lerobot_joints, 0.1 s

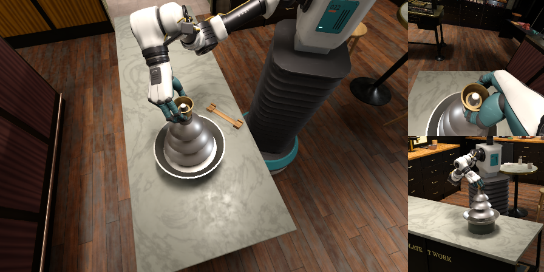R joints 44 54 93 75 -92 17, 529 -423 1103, 1 42 -91, 100 4 2, 36, tips 17 19 124, 24 70 125, 6 70 125, -10 43 56, -22 42 51. Torso joints 329. Base. Camera 834 -283 1537, -48 -12 -87, -23 97 -1
{"j1.pos": 44.3, "j2.pos": 53.8, "j3.pos": 92.9, "j4.pos": 74.5, "j5.pos": -91.9, "j6.pos": 16.7, "grip.pos": 37, "thumb_x.pos": 17.2, "thumb_y.pos": 19.4, "thumb_z.pos": 124.2, "index_x.pos": 24.5, "index_y.pos": 70.1, "index_z.pos": 125.4, "middle_x.pos": 5.9, "middle_y.pos": 69.9, "middle_z.pos": 124.6, "ring_x.pos": -10.0, "ring_y.pos": 42.8, "ring_z.pos": 55.7, "little_x.pos": -22.1, "little_y.pos": 42.0, "little_z.pos": 50.9, "t1.pos": 328.8, "forward.pos": 0.0, "left.pos": 0.0, "turn_left.pos": 0.0}

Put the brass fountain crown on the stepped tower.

{"j1.pos": 42.9, "j2.pos": 53.8, "j3.pos": 93.1, "j4.pos": 74.5, "j5.pos": -91.1, "j6.pos": 16.6, "grip.pos": 13, "thumb_x.pos": 18.8, "thumb_y.pos": 51.1, "thumb_z.pos": 115.1, "index_x.pos": 21.9, "index_y.pos": 53.9, "index_z.pos": 121.3, "middle_x.pos": 5.7, "middle_y.pos": 55.4, "middle_z.pos": 120.1, "ring_x.pos": -10.2, "ring_y.pos": 42.5, "ring_z.pos": 55.9, "little_x.pos": -21.7, "little_y.pos": 42.1, "little_z.pos": 51.0, "t1.pos": 328.4, "forward.pos": 0.0, "left.pos": 0.0, "turn_left.pos": 0.0}
